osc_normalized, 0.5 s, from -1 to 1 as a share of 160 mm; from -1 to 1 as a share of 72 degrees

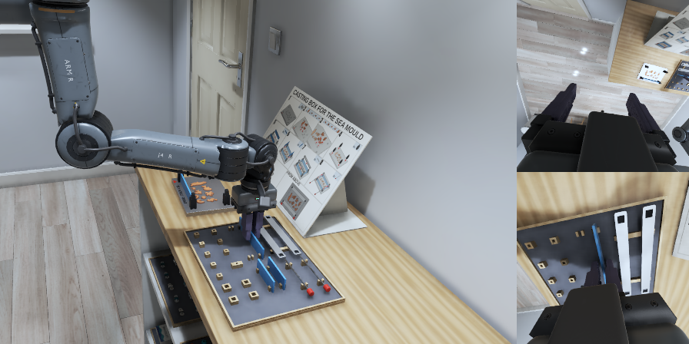R 405 -297 37, 0 0 -100, 100 0 0, 14. L 440 374 555, 0 0 -100, 0 -100 0, 94. Base. Camera -6 -1152 665, 39 81 -44, 91 -40 8

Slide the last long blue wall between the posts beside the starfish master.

[0.000, 0.000, 0.000, 0.000, 0.000, 0.000, 1.00, 0.000, 0.000, 0.000, 0.000, 0.000, 0.000, -1.00, 0.000, 0.000, 0.000]
